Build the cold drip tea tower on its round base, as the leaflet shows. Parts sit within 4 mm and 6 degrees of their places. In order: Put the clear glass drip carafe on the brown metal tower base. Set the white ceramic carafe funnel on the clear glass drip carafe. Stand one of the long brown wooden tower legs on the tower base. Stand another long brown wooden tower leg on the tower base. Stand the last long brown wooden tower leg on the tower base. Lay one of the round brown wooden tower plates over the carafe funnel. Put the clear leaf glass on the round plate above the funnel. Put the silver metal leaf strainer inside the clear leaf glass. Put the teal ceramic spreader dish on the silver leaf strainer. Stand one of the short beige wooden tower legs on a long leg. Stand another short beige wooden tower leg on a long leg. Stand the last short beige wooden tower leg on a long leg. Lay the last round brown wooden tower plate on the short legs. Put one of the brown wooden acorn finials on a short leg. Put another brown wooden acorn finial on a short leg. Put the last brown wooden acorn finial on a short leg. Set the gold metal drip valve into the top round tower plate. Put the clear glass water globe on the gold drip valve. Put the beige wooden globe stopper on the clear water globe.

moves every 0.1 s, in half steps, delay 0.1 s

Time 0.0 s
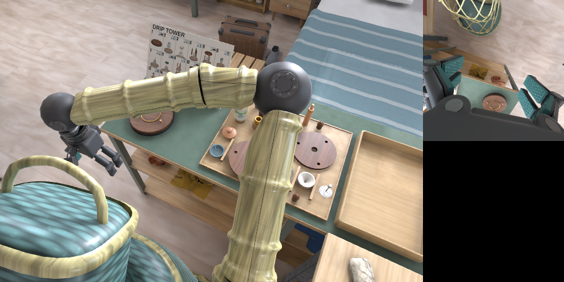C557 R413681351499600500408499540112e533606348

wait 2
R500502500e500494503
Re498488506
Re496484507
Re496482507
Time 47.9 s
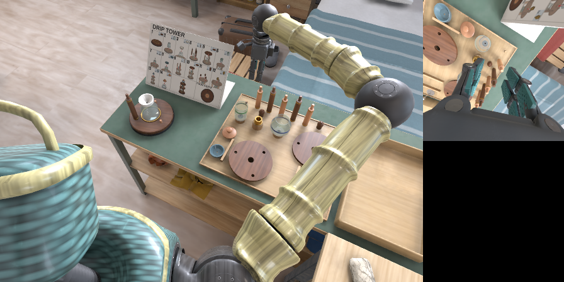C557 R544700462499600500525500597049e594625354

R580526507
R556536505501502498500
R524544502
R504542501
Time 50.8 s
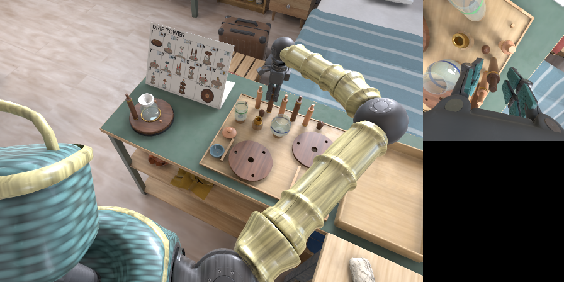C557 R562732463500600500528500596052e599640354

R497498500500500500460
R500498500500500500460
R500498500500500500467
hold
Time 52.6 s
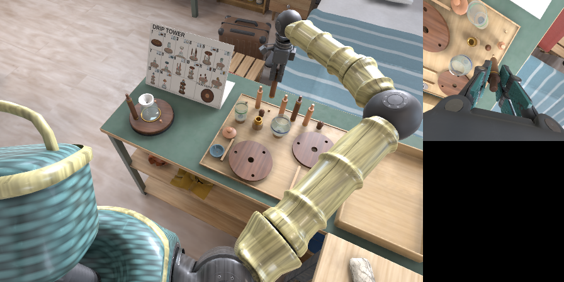C557 R560700463500600500528500596020e598626350

R465410502
R442438504
R420468505
R407496508
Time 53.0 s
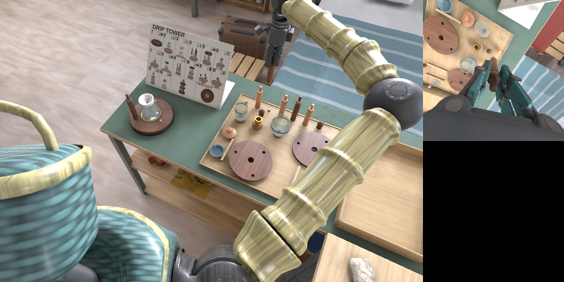C557 R550684464500600500528500596020e593619353

R401510508
R397516507e461502537
R394516508
R391518508
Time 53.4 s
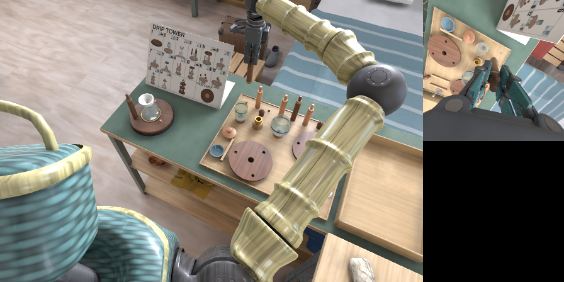C557 R529686466500600500528500596020e584618361

R390516507
R393516506
R393516506
R394516508
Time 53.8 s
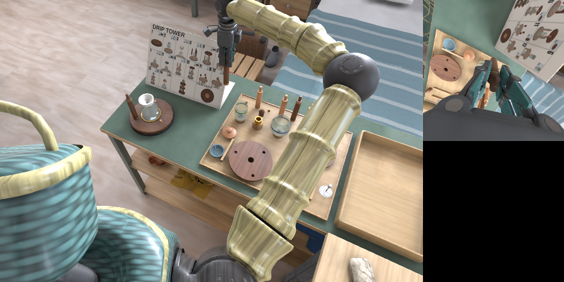C557 R508689467500600500528500596020e574617368

R393516509
R391516508
R393516506
R393516506
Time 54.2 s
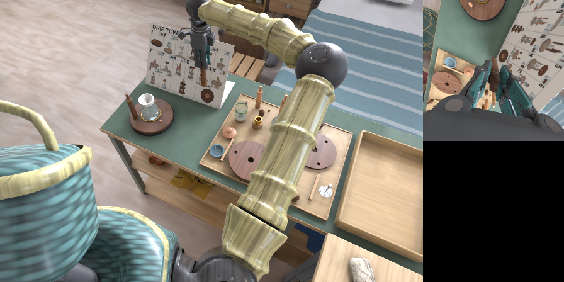C557 R481694469500600499528501596020e555618379

R393516509
R393516509
R393518509
R394516508
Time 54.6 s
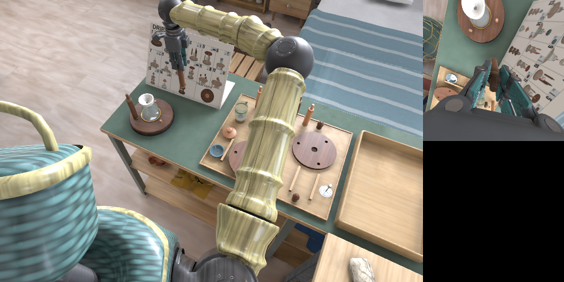C557 R457697471500600499528501596020e537620387

R395516506
R400524507500500500500
R408532506
R434546504
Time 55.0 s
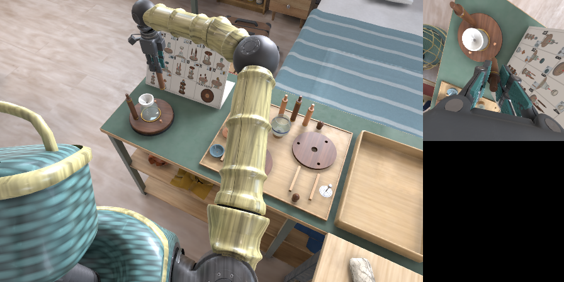C557 R435702473500600499528501596020e518625392

R462556502
R486554501
R494548500
R498538499
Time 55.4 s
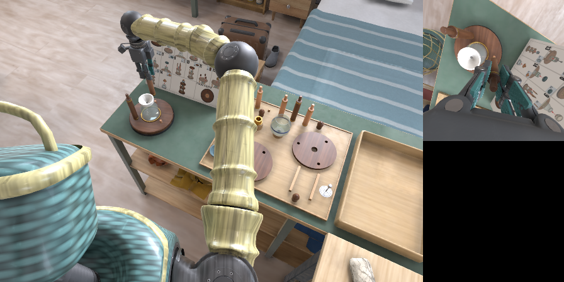C557 R427714474500600499528501596020e513631394

R498528499
R503518500
R503510500
hold
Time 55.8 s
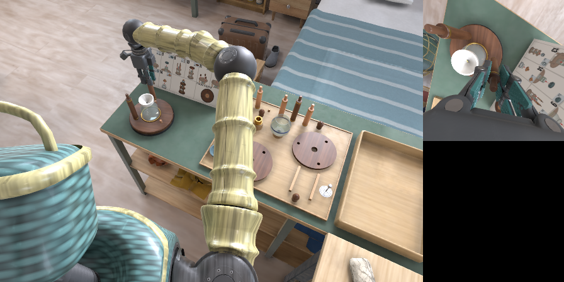C557 R427720474500600499528501596020e513634395

hold
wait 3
R501500498
hold
hold
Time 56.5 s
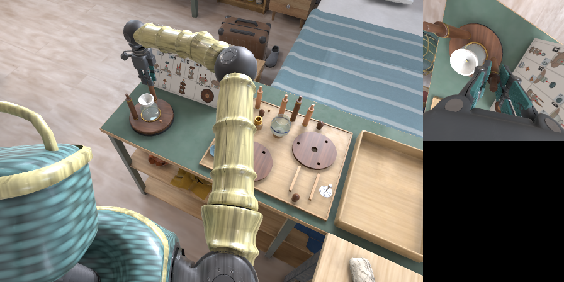C557 R427720473500600499528501596020e513634395

hold
R500502500
R500506500
R501514498
R501522498
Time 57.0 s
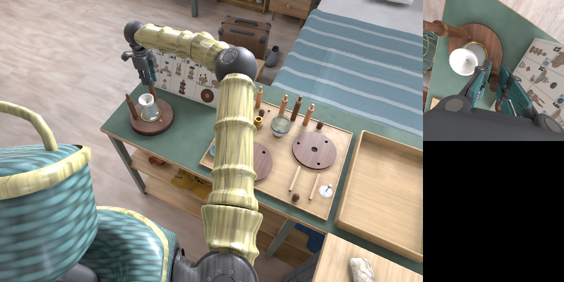C557 R427722473500600499528501596020e513635395

R500524500
R498520499
R498514499
R500508500
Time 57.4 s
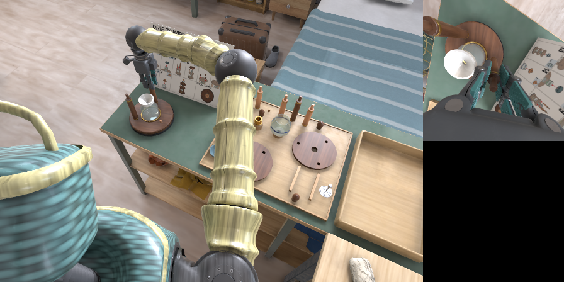C557 R427726473500600500528500596020e513637395

R500504500
hold
hold
R498500499500500500515
hold
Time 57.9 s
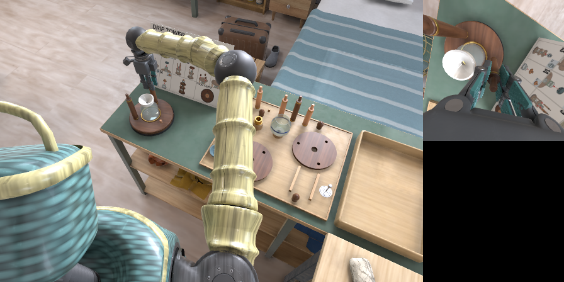C557 R427727473500600500528500596020e513637395

hold
R500500500
R500498500
R500494500
